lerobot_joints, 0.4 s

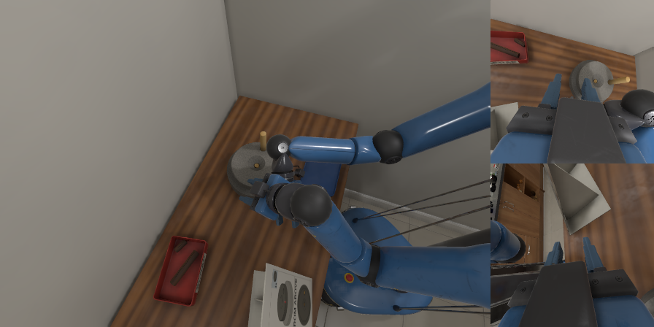R joints -32 38 65 55 -101 -46, 459 230 173, -48 65 -59, 85 19 -48, 42. L joints 8 17 130 11 -104 7, 576 239 289, 69 -10 -72, 6 -98 19, 41. Torso joints 652. Base. Camera 428 429 861, 31 -39 -87, -86 -51 -8
{"right_j1.pos": -31.8, "right_j2.pos": 37.9, "right_j3.pos": 64.6, "right_j4.pos": 55.1, "right_j5.pos": -100.7, "right_j6.pos": -45.6, "right_grip.pos": 44, "left_j1.pos": 7.6, "left_j2.pos": 17.3, "left_j3.pos": 130.2, "left_j4.pos": 11.3, "left_j5.pos": -104.1, "left_j6.pos": 7.1, "left_grip.pos": 44, "t1.pos": 652.4, "forward.pos": 0.0, "left.pos": 0.0, "turn_left.pos": 0.0}

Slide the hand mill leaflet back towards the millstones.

{"right_j1.pos": -41.0, "right_j2.pos": 45.7, "right_j3.pos": 46.6, "right_j4.pos": 55.6, "right_j5.pos": -93.0, "right_j6.pos": -54.2, "right_grip.pos": 44, "left_j1.pos": 15.6, "left_j2.pos": 20.5, "left_j3.pos": 131.0, "left_j4.pos": 13.9, "left_j5.pos": -106.8, "left_j6.pos": -2.7, "left_grip.pos": 44, "t1.pos": 652.2, "forward.pos": 0.0, "left.pos": 0.0, "turn_left.pos": 0.0}
